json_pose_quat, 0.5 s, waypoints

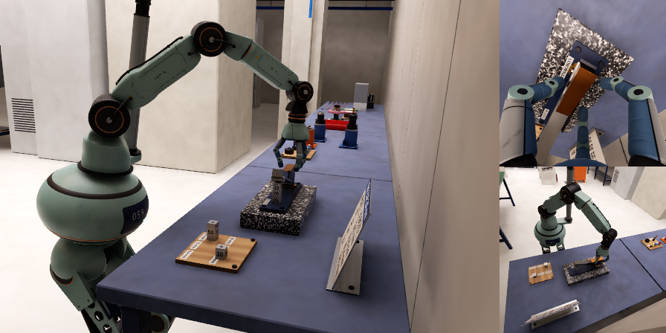R 485 298 940, -2 -5 -100, 100 -1 -2, 61, tips 0 -40 147, 32 19 147, -33 20 146. Base. Camera 731 -1112 1298, -26 93 -25, 96 28 4
{"arm": {"position": [0.485, 0.298, 0.940], "rotation": [0.012, 0.711, 0.702, -0.026], "gripper": 0.061, "thumb": [0.000, -0.040, 0.147], "index": [0.032, 0.019, 0.147], "middle": [-0.033, 0.020, 0.146]}, "base": [0.000, 0.000, 0.000]}

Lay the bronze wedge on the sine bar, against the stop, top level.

{"arm": {"position": [0.470, 0.292, 1.006], "rotation": [0.025, 0.712, 0.701, 0.039], "thumb": [0.000, -0.039, 0.147], "index": [0.033, 0.019, 0.147], "middle": [-0.033, 0.019, 0.147]}}
